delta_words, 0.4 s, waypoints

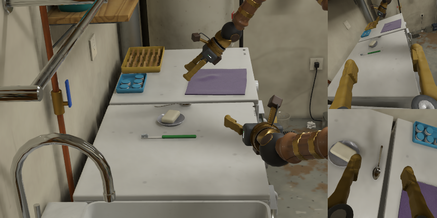R 49 707 1787, -73 68 6, 9 0 100, 76. L 180 610 1181, -11 17 98, 99 10 10, 100. Camera 849, -3 43 90, 100 6 0

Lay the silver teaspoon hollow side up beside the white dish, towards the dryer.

done
